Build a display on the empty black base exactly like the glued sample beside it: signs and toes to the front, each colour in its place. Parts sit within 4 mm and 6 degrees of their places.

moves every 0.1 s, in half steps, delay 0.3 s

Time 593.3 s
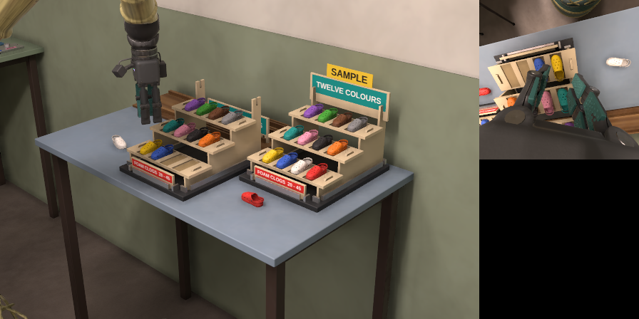C525 R440658658501600500471500596043e436523567

R471514537500540500500
R473516537500540500500
R473516537502538500500
R473516535502538500500
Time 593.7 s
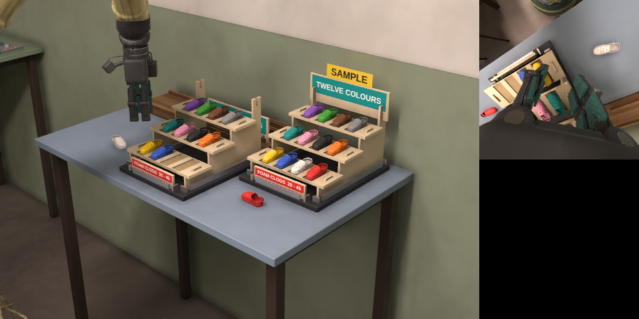C525 R434659667501600500500500600049e431518582

R473518535500540500500
R473518537500538500500e473496565
R471520537500538500500
R473520535502538500500
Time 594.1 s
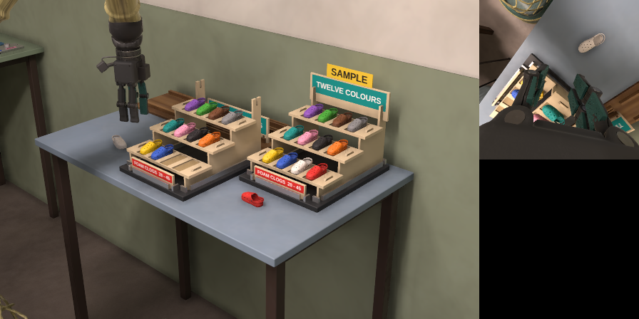C525 R428663675501600500529499596049e424514597

R473520535502540500500
R473520535500540500500
R475522535500538500500
R475526533502538500500
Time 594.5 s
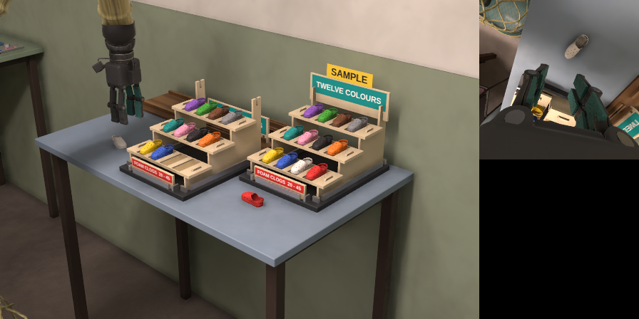C525 R421668683501600500559499581049e417513612

R475530531502536500500
R479538527500524500500
R483544521500512500500
R492534512
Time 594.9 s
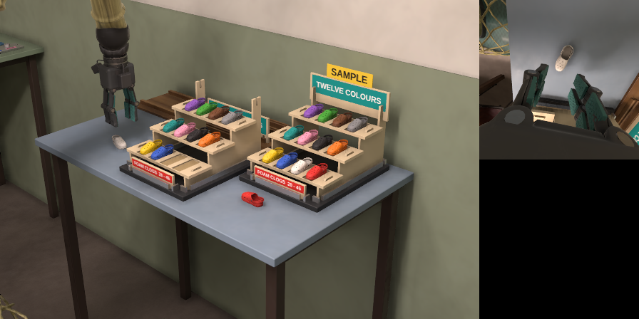C525 R416672690501600500578499563049e409514626

R496518502
R500504500
hold
hold
